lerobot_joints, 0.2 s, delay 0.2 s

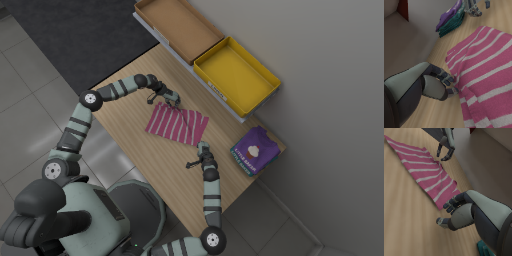R joints 100 32 73 88 38 -6 -70, 570 -49 870, -7 13 -99, 71 70 5, 25, tips 13 21 105, 17 58 106, 3 58 105, -10 58 102. L joints 99 37 65 57 36 -36 -94, 639 232 863, -6 -15 -99, -70 72 -6, 15, tips 13 -25 105, 18 -53 105, 4 -53 105, -10 -54 102. Torso joints 661. Base. Camera 331 -172 1963, 26 20 -95, 74 -67 6
{"right_j1.pos": 100.3, "right_j2.pos": 31.6, "right_j3.pos": 72.9, "right_j4.pos": 88.0, "right_j5.pos": 37.8, "right_j6.pos": -5.9, "right_j7.pos": -70.4, "right_grip.pos": 31, "right_thumb_x.pos": 12.6, "right_thumb_y.pos": 20.6, "right_thumb_z.pos": 104.7, "right_index_x.pos": 17.3, "right_index_y.pos": 58.2, "right_index_z.pos": 105.5, "right_middle_x.pos": 2.9, "right_middle_y.pos": 57.6, "right_middle_z.pos": 105.0, "right_ring_x.pos": -10.5, "right_ring_y.pos": 58.4, "right_ring_z.pos": 102.2, "left_j1.pos": 99.1, "left_j2.pos": 37.4, "left_j3.pos": 65.0, "left_j4.pos": 57.0, "left_j5.pos": 36.0, "left_j6.pos": -35.8, "left_j7.pos": -94.2, "left_grip.pos": 19, "left_thumb_x.pos": 12.9, "left_thumb_y.pos": -25.4, "left_thumb_z.pos": 104.8, "left_index_x.pos": 17.6, "left_index_y.pos": -53.1, "left_index_z.pos": 105.5, "left_middle_x.pos": 3.6, "left_middle_y.pos": -53.3, "left_middle_z.pos": 105.4, "left_ring_x.pos": -10.3, "left_ring_y.pos": -53.6, "left_ring_z.pos": 102.1, "t1.pos": 661.4, "forward.pos": 0.0, "left.pos": 0.0, "turn_left.pos": 0.0}

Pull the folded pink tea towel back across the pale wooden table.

{"right_j1.pos": 100.3, "right_j2.pos": 31.5, "right_j3.pos": 72.9, "right_j4.pos": 87.9, "right_j5.pos": 37.8, "right_j6.pos": -5.9, "right_j7.pos": -70.3, "right_grip.pos": 30, "right_thumb_x.pos": 12.5, "right_thumb_y.pos": 20.9, "right_thumb_z.pos": 104.7, "right_index_x.pos": 17.3, "right_index_y.pos": 58.1, "right_index_z.pos": 105.5, "right_middle_x.pos": 2.9, "right_middle_y.pos": 57.5, "right_middle_z.pos": 105.0, "right_ring_x.pos": -10.5, "right_ring_y.pos": 58.3, "right_ring_z.pos": 102.3, "left_j1.pos": 100.3, "left_j2.pos": 38.3, "left_j3.pos": 65.0, "left_j4.pos": 58.7, "left_j5.pos": 36.7, "left_j6.pos": -35.5, "left_j7.pos": -93.9, "left_grip.pos": 19, "left_thumb_x.pos": 12.7, "left_thumb_y.pos": -25.1, "left_thumb_z.pos": 104.8, "left_index_x.pos": 17.5, "left_index_y.pos": -53.1, "left_index_z.pos": 105.7, "left_middle_x.pos": 2.8, "left_middle_y.pos": -52.9, "left_middle_z.pos": 105.1, "left_ring_x.pos": -10.3, "left_ring_y.pos": -54.0, "left_ring_z.pos": 102.1, "t1.pos": 661.4, "forward.pos": 0.1, "left.pos": -0.1, "turn_left.pos": 0.0}
